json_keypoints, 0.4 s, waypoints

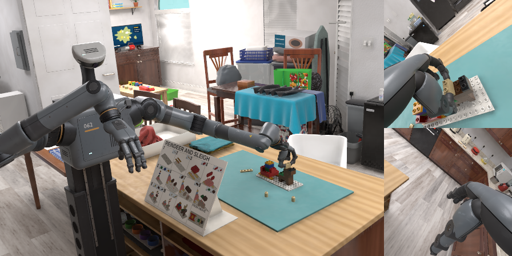R 495 -103 409, 0 0 -100, 100 0 0, 96, tips 17 -13 122, 29 106 123, 6 107 125, -18 107 121. L 438 729 103, 0 0 -100, 5 -100 0, 15, tips 17 -25 108, 26 -66 109, 6 -45 64, -14 -43 56. Base. Camera 1529 -655 862, -75 58 -30, 63 77 -8
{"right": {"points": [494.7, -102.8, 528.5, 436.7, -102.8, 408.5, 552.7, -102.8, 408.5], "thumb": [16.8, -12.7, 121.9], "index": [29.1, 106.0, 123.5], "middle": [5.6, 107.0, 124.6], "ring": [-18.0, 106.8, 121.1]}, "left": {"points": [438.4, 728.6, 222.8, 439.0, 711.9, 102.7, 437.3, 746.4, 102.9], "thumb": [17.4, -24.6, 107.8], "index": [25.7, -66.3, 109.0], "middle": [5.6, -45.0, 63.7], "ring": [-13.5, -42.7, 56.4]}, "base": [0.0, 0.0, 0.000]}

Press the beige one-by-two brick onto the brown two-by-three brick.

{"right": {"points": [495.0, -102.3, 528.6, 437.0, -102.3, 408.6, 553.0, -102.3, 408.5]}, "left": {"points": [438.7, 728.8, 213.1, 438.7, 719.1, 93.1, 437.8, 739.1, 93.1], "thumb": [19.9, -40.5, 101.8], "index": [24.7, -49.3, 99.3], "ring": [-13.4, -42.7, 56.3]}, "base": [0.1, 0.0, 0.000]}
